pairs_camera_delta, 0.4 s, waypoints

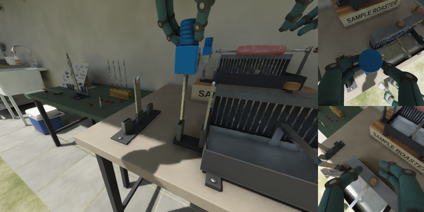R 325 -193 264, -18 53 83, 95 -13 29, 37, tips 0 -28 145, 12 27 147, -12 26 146. L 64 -154 242, 45 64 62, 56 34 -76, 36, tips 0 26 144, 12 -28 147, -12 -27 146. Base. Head 0 24. Camera 1056, 0 -91 -41

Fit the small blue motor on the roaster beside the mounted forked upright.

R: position x=+0 y=+1 z=-1 grip=-1 thumb thumb_x=+0 thumb_y=+0 thumb_z=-1 index index_x=+0 index_y=+1 index_z=+0 middle middle_x=+0 middle_y=+0 middle_z=+0 | L: position x=-2 y=+4 z=+0 rotation rx=+0.1 ry=+0.0 rz=+0.0 grip=-15 thumb thumb_x=+0 thumb_y=-33 thumb_z=-16 index index_x=+0 index_y=+28 index_z=-11 middle middle_x=+0 middle_y=+27 middle_z=-10 | base forward=+0 left=+1 turn_left=+0.0 | head pan=+0.1 tilt=-0.1
